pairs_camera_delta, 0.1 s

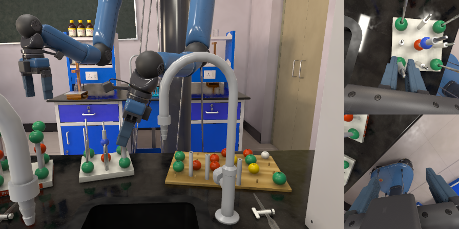R -462 -70 854, 1 97 24, -86 -11 49, 94. L -140 72 695, -36 92 16, -16 -24 96, 20. Base. Camera 1135, -1 -97 -24

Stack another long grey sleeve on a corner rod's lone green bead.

R: position x=+0 y=+0 z=+0 | L: position x=+0 y=-24 z=-6 | base forward=+0 left=+0 turn_left=+0.0
